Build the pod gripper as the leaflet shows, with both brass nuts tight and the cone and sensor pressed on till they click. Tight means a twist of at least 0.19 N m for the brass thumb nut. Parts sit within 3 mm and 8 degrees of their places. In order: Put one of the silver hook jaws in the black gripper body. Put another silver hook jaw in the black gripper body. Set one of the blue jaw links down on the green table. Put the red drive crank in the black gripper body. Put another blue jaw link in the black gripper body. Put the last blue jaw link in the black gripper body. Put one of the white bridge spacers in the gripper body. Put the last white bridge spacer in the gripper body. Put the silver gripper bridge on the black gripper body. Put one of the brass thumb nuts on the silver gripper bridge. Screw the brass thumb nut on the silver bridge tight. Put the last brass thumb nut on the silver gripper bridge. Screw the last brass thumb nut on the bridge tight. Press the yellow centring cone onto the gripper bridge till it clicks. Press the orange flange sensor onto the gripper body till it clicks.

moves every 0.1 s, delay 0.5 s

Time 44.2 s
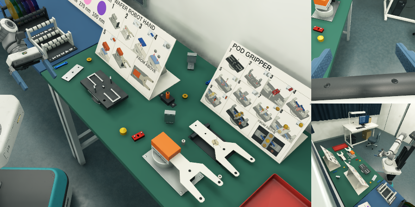C549 R399717463558548434437476427110e313641442

hold
R500498500
R500493500e500493500
R500487500e500486500
R500481500e500481500
R500476500e498480498
R500474500e498479498
R500477500e499479499
R500479500e500479500
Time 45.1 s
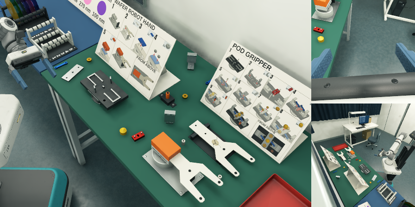C549 R399714463558548434437476427110e312639442

R500480500e500479500
R500479500e500479500
R500479500e500479500
R500479500e500479500
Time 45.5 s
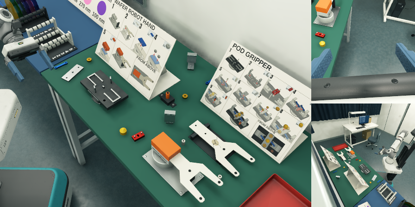C549 R399704463558548434437476427110e312630441

R500479500e500479500
R500480500e501479501
R500480500e500479501
R500479500e500479500
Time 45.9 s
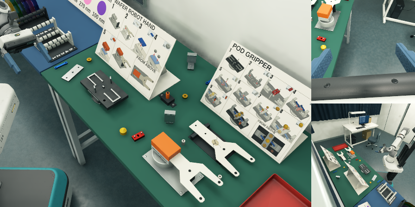C549 R399695463558548434437476427110e312621441

R500480500e500479500
R500484500e502479503
R500490500e503484503
hold
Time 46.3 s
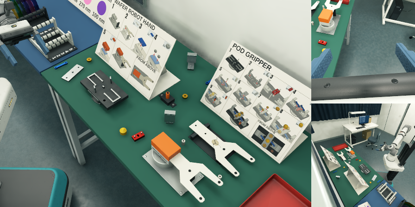C549 R399686463558548434437476427110e312612441

hold
hold
hold
hold
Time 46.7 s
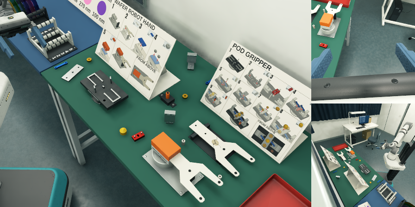C549 R399679463558548434437476427110e313604442

B500500498
B500500491
B500500478
R501500499 B500500462
B500500446
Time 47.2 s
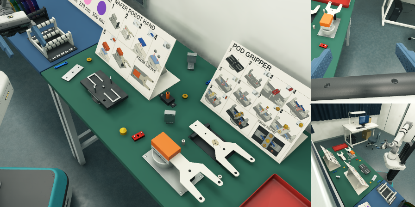C549 R399679463558548434437476427110e313604442

R500500499 B499501431
B499500418
B500500406
R501500499 B500501395
R501500499500501500500 B499502388
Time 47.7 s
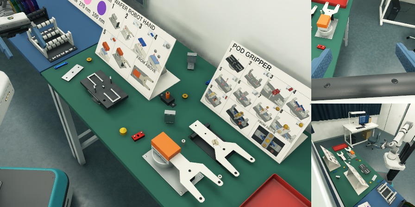C549 R400679459555548432433476430110e312603442

B499502385
B500501386
B501502389
B499505398
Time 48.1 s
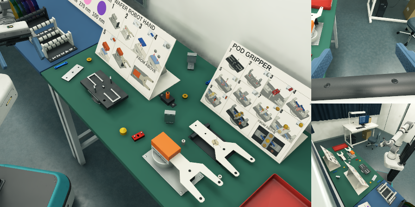C549 R400679443543548424423476441110e310604441

B500504408
B503500423
B501504438
B500506454
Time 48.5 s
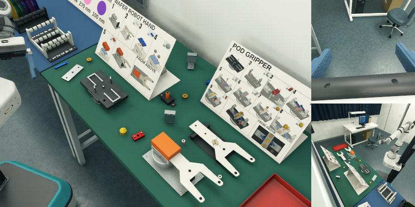C549 R394679421524548416411476461110e307603440

R500499508 B501504471
R500500498500499500500 B503503484
B507504491
B513504493
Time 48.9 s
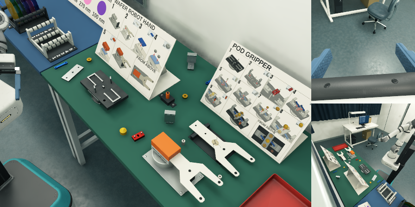C549 R386679404507549413405476479110e304603441

R501500501 B520504493
B527504493
B532503492
B537503490
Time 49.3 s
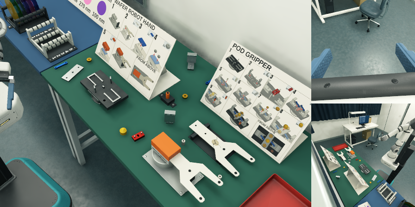C549 R384679401503548412404476483110e304604440

B542502490
B546502490
B550501490
B553501490
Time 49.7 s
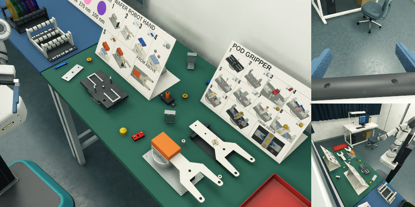C549 R391679397503548412404476483110e312603434

B554500490
B555500490
B556500490
B556499490
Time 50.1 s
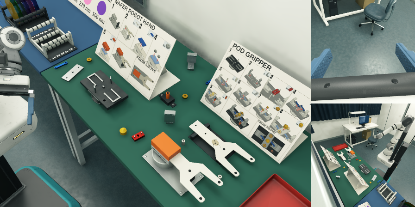C549 R405679385503548412405476483110e327603421

B554499490
B552498490
B549498490
R500500500 B546498490
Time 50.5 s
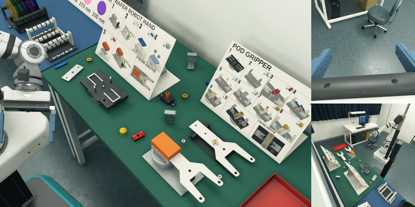C549 R423679370503548412405476483110e345603406

B542498491
B536497492
B530497493
B525497496
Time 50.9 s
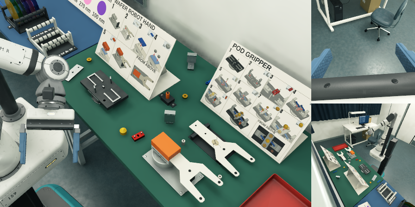C549 R440679355503548412404476483110e361603392

B519497499
B513496500
hold
B502496504
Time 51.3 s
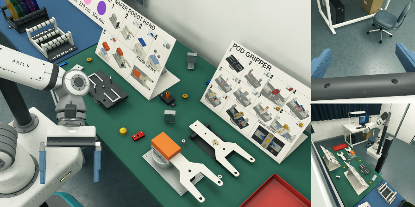C549 R453679343502548412404476484110e374603382

B500496510
B500496519
B500496530
B500496542
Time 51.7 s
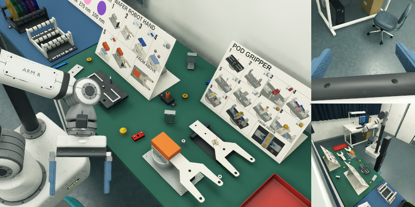C549 R458679338502548412404476485110e378603378

R500500501 B499496552
B500496562
B500497569
R501500500 B501496580
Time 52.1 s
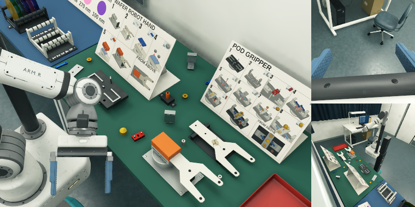C549 R459679339503548412404476483110e378603378

B501496590
B500496598
B500496606
R499500501 B500496612
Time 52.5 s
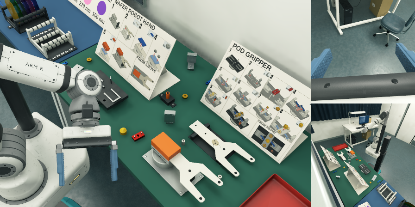C549 R463679347512548413407476474110e380603378

B501496618
B499494620
B499494625
B503497628
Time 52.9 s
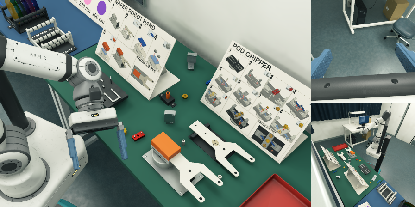C549 R470679362527548416413476458110e382603377

R504501503500499500500 B503496629
B499490618
B499491612
B503497604
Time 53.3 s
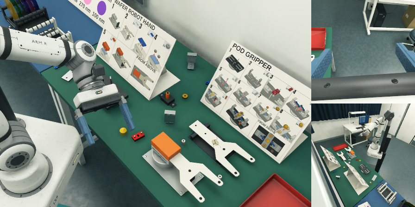C549 R472679383544548424424476440110e384603378

B501493602
B501489597
B505493595
B506494597
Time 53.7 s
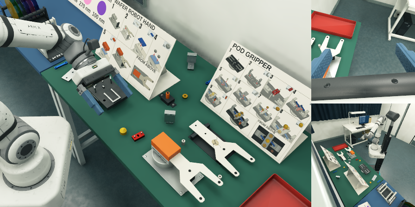C549 R470678408565548441445476420110e387604379

B502487583
R498497490 B502487575
B503492563
B503491560
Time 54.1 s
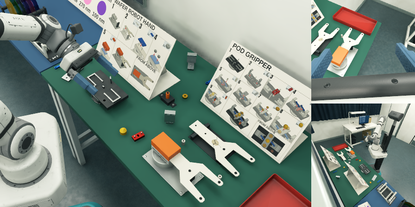C549 R461678428577548458465477409110e389604382

R500501503 B502487551
B504488547
B505490543
B504488535
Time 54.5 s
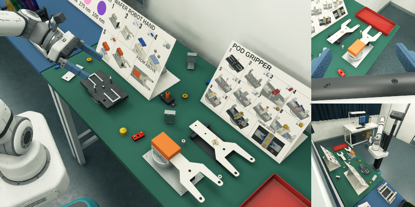C549 R452678445584548475485477404110e390604384

R501500498500501500500 B503487525
R501499495
hold
hold
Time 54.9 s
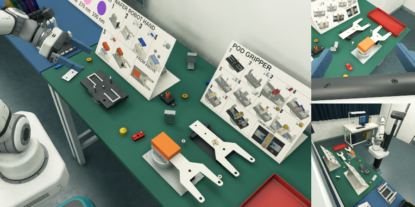C549 R446679454586548484495476403110e390604385

hold
hold
hold
hold
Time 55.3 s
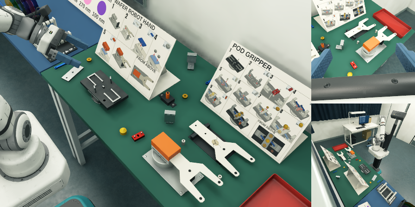C549 R444679458587548486498476403110e391603386

hold
hold
hold
R509500502503501500460 B500500500
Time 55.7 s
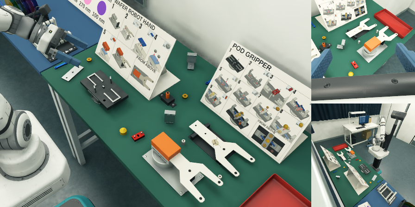C549 R443679458587548487499476403110e391603386

R519501505506503500460
R529504507508504501460
R535507510508504501460
R540513510507504502460
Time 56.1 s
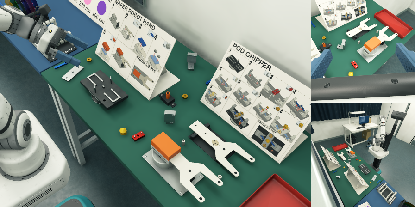C549 R443679458587548487499476403110e391603386

R542519511506504503460
R542524511505503503465
R540528511504502504500
R538531510504502505500
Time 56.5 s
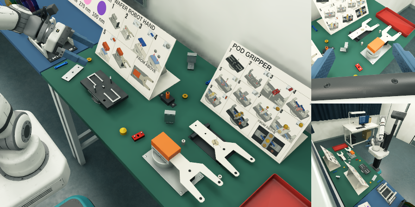C549 R453680460586550487494484401091e389603391

R536533510504501505500
R535535510503500505500
R534537509503500506500
R532539509504500507500
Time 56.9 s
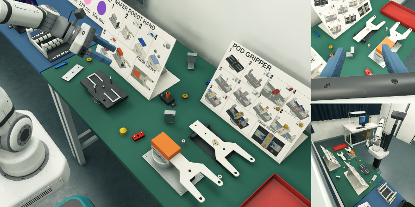C549 R471689465583554487489492401055e393602405

R531540509504500507500
R529540509504499507500
R527541509504499507500
R525543508503499507500
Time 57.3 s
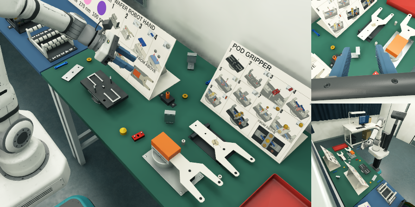C549 R486703469578561488488496401042e404605420

R523545507503500507500
R519547506502500507500
R515547505501499507500
R509541503500499506500
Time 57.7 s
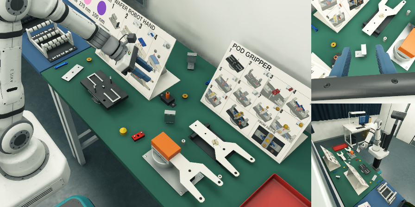C549 R499720472571570492488500401042e418611432

R504533501499500505500
R501520500499500503500
R500510500
R500503500
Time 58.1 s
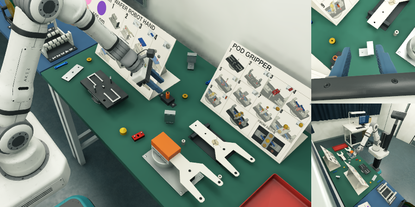C549 R509739475564577494488502401042e433621442

hold
R500500500
hold
R500501499
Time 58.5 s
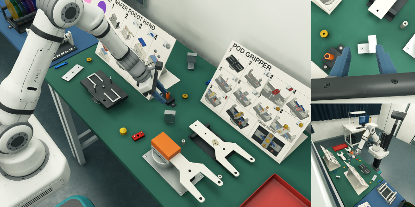C549 R511752476559581493489500401042e439627446

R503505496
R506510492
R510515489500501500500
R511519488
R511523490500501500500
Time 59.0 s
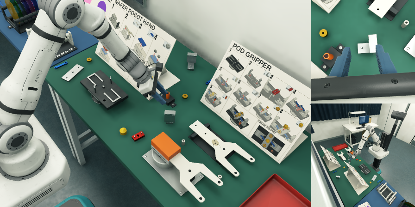C549 R511752476559581494489500401042e439627446

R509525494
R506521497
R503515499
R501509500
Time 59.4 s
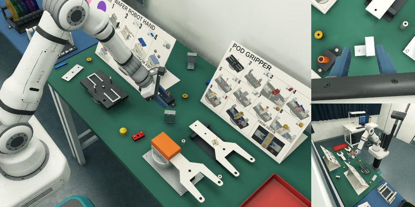C549 R514757472559581493488500401042e445631446

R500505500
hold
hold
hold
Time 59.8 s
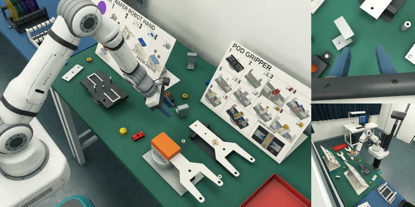C549 R518767470559581492488500401042e450637449

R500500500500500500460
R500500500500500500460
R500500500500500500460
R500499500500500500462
